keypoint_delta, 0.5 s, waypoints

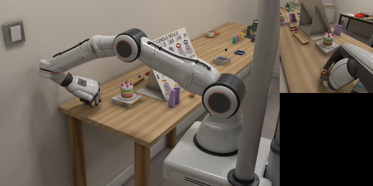R -231 720 1420, 2 88 47, 100 -1 -2, 12, tips 21 42 177, 22 88 178, 9 62 105, -14 57 93, -30 56 84. Base. Camera 744, 0 43 90, 100 0 0

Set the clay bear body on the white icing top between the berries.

R505481499509499500485499501t501507498i501494499m500500491r500500492l501501493 B500500500
